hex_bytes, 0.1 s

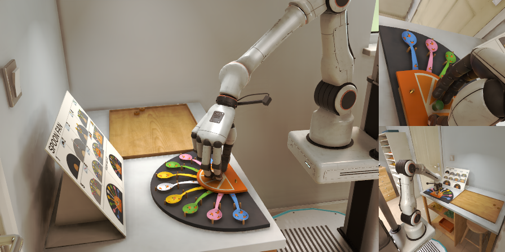R 77 577 1007, -1 100 0, -53 0 -85, 29, tips 21 40 176, 33 90 178, 9 90 178, -14 58 88, -30 55 81. Base. Camera 627, -1 39 92, 100 2 0

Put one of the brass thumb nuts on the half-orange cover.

8007FF7CD800800800CB68008008007FF8198008008008008017FA813800800800800800800
